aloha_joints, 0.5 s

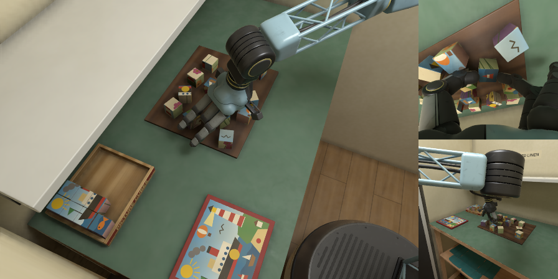R joints 50 94 77 108 -110 73 -11, 740 1 47, 22 -2 -98, 30 95 5, 34, tips 0 -30 158, 30 124 157, 0 27 160, -30 123 159. Torso joints 622. Camera 482 459 738, 29 -45 -84, -83 -56 1
[0.878, 1.648, 1.338, 1.880, -1.925, 1.283, -0.184, 0.22, 0.000, -0.030, 0.158, 0.030, 0.124, 0.157, 0.000, 0.027, 0.160, -0.030, 0.123, 0.159, 0.622]

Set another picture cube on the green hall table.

[0.879, 1.640, 1.342, 1.883, -1.917, 1.285, -0.183, 0.11, 0.000, -0.028, 0.157, 0.030, 0.112, 0.168, 0.000, 0.023, 0.159, -0.030, 0.117, 0.164, 0.622]
